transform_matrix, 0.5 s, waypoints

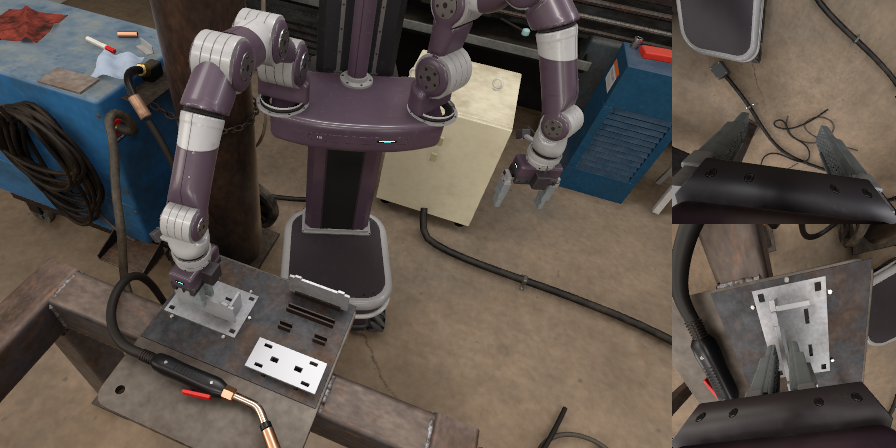R 518 -326 739, 1 -1 -100, -93 37 -1, 17. L 281 385 823, 0 0 -100, 0 100 0, 94. Base. Camera 1018 -122 1528, -67 7 -74, 2 100 8
right matrix: -0.373 -0.928 0.012 0.518 -0.928 0.373 -0.005 -0.326 0.000 -0.013 -1.000 0.739; gripper: 0.017
left matrix: -1.000 0.000 -0.002 0.281 0.000 1.000 -0.001 0.385 0.002 -0.001 -1.000 0.823; gripper: 0.094
base: 0.000 0.000 0.000

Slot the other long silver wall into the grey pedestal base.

right matrix: -0.373 -0.928 0.011 0.506 -0.928 0.373 -0.005 -0.254 0.000 -0.012 -1.000 0.771; gripper: 0.024
left matrix: -1.000 0.000 -0.001 0.281 0.000 1.000 -0.001 0.385 0.001 -0.001 -1.000 0.823
base: 0.000 0.000 0.001
